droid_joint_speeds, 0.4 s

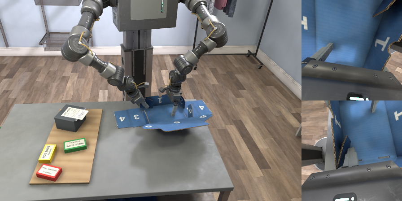R joints 65 31 -120 100 -18 -9 54, 395 -88 30, 0 57 -82, 100 0 0, 0. L joints 72 7 -122 87 -47 -16 75, 428 45 15, 1 -14 -99, -100 5 -2, 110. Torso joints 799. Base. Camera 1484 -459 876, -77 28 -57, 32 95 4

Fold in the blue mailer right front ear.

[0.03, 0.34, -0.02, 0.23, 0.07, -0.24, 0.21, 1.00, 0.00, 0.00, 0.00, 0.01, 0.00, 0.00, 0.00, 0.00, -0.001, 0.000, 0.000, 0.000]
